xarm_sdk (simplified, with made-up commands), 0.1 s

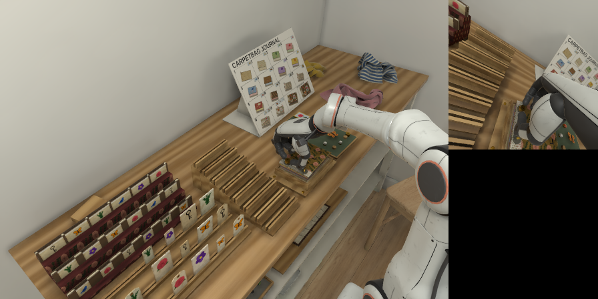R 506 -275 866, -1 -1 -100, 97 -23 -1, 8, tips 24 45 155, 25 88 156, 9 61 106, -14 57 94, -30 55 84. Base. Camera 92 474 1634, 52 -56 -65, -75 -66 -3
arm.set_servo_cartesian([506.3, -275.0, 866.4, -179.6, 0.5, 76.7])
arm.set_gripper_position(50)
arm.move_thumb(24.3, 45.4, 154.9)
arm.move_index(24.9, 88.2, 156.2)
arm.move_middle(9.1, 61.3, 105.6)
arm.move_ring(-14.2, 56.6, 93.7)
arm.move_little(-30.4, 55.3, 84.2)
base.move(0.0, 0.0, 0.0)

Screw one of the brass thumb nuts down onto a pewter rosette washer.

arm.set_servo_cartesian([508.3, -275.1, 866.9, -179.9, 0.1, 89.2])
arm.set_gripper_position(49)
arm.move_thumb(24.3, 45.5, 154.9)
arm.move_index(24.6, 87.8, 156.0)
arm.move_middle(9.1, 61.4, 105.8)
arm.move_ring(-14.3, 56.6, 93.5)
arm.move_little(-30.8, 55.8, 84.3)
base.move(0.1, 0.0, 0.0)
